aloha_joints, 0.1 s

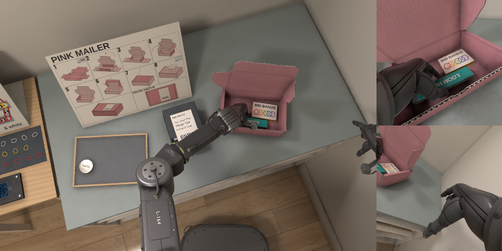R joints 62 85 -81 124 38 -42 58, 482 -335 974, 17 1 -99, 98 7 17, 61, tips 13 -11 103, 13 89 104, 5 37 62, -9 33 56, -18 33 50. L joints 61 17 -87 66 58 -38 57, 588 -26 825, -20 -38 -90, -98 17 14, 15, tips 13 -21 104, 13 -58 105, 5 -38 53, -9 -36 47, -18 -35 43. Torso joints 771. Base. Camera 236 188 1888, 30 0 -95, 0 -100 0
[1.068, 0.292, -1.523, 1.151, 1.018, -0.667, 0.987, 0.18, 0.013, -0.021, 0.104, 0.013, -0.058, 0.105, 0.005, -0.038, 0.053, -0.009, -0.036, 0.047, -0.018, -0.035, 0.043, 1.089, 1.484, -1.416, 2.156, 0.659, -0.738, 1.011, 0.75, 0.013, -0.011, 0.103, 0.013, 0.089, 0.104, 0.005, 0.037, 0.062, -0.009, 0.033, 0.056, -0.018, 0.033, 0.050, 0.771, 0.000, 0.000, 0.000]

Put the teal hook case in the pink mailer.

[1.053, 0.284, -1.525, 1.128, 1.008, -0.649, 0.982, 0.00, 0.014, -0.034, 0.101, 0.015, -0.044, 0.101, 0.005, -0.038, 0.053, -0.009, -0.035, 0.047, -0.018, -0.035, 0.043, 1.089, 1.484, -1.416, 2.156, 0.660, -0.738, 1.011, 0.75, 0.012, -0.010, 0.103, 0.013, 0.089, 0.104, 0.005, 0.037, 0.063, -0.008, 0.034, 0.056, -0.018, 0.032, 0.050, 0.771, 0.000, 0.000, 0.000]
